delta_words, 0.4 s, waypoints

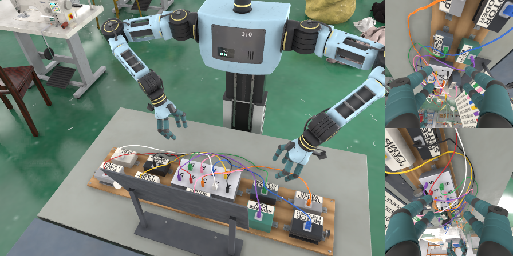R -127 851 851, 35 91 -24, 57 0 82, 58, tips 18 -37 131, 19 37 131, -19 37 131, -19 -37 131. L 244 851 644, -42 90 5, -8 2 -100, 58, tips 19 37 131, 19 -37 131, -19 -37 131, -19 37 131. Base. Camera 1085, -5 70 71, 100 7 0

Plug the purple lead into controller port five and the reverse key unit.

done
